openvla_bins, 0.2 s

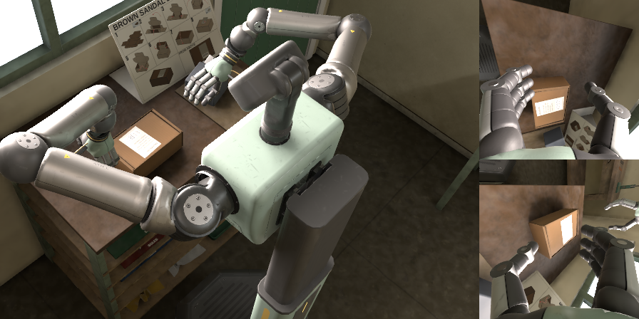R -127 -190 1728, -58 79 17, -38 -8 -92, 69, tips 0 -44 145, 23 43 147, 0 43 147, -23 42 147. L -416 -13 1565, -30 39 87, -69 -72 8, 84, tips 0 52 145, 23 -50 147, 0 -50 147, -23 -50 147. Base. Camera 2348, 8 -58 -81

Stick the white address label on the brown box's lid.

done
